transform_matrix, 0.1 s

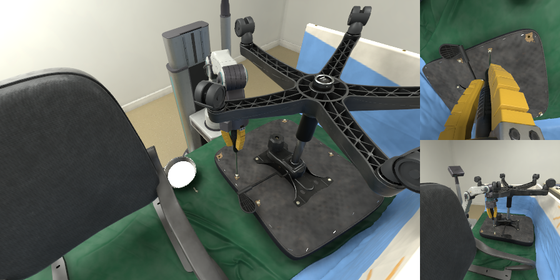R 472 -192 1003, 12 -6 -99, -98 15 -13, 16. Camera 837 -494 1549, -59 33 -74, 56 82 -9
matrix: -0.151 -0.981 0.122 0.472 -0.988 0.145 -0.057 -0.192 0.038 -0.129 -0.991 1.003; gripper: 0.016

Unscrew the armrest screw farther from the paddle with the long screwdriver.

matrix: 0.335 -0.936 0.112 0.471 -0.938 -0.342 -0.052 -0.192 0.087 -0.087 -0.992 1.000; gripper: 0.004
